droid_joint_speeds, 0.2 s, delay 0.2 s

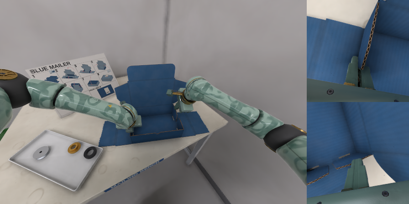R joints 70 34 -60 103 84 -101 -7, 578 -130 94, 42 18 -89, 90 6 43, 0. L joints 108 24 -123 112 79 -76 130, 507 117 18, 42 6 -91, 15 -99 0, 3. Torso joints 274. Base. Head 0 42. Camera 174 0 496, 74 0 -67, 0 -100 0

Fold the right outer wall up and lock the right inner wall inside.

[0.16, 0.26, -0.11, -0.35, 0.62, -0.38, 0.08, 1.00, 0.00, 0.00, 0.00, 0.01, 0.00, 0.00, 0.01, 1.00, 0.000, 0.000, 0.000, 0.00, 0.00, 0.00]
